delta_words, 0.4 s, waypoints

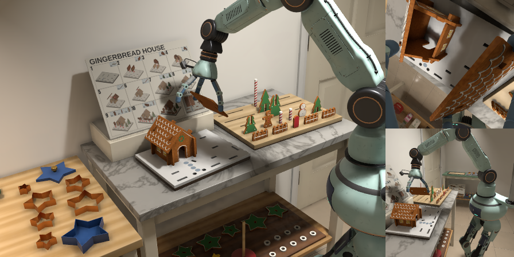R -11 579 1399, -27 93 -25, 80 36 48, 142, tips 0 -82 144, 81 41 141, -81 41 141. Camera 1628, -2 44 90, 100 5 0

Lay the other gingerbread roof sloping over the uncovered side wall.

R left 75 down 35 near 55 tipaway 7 ccw 5 tipright 3t500500500i484497506m516497506
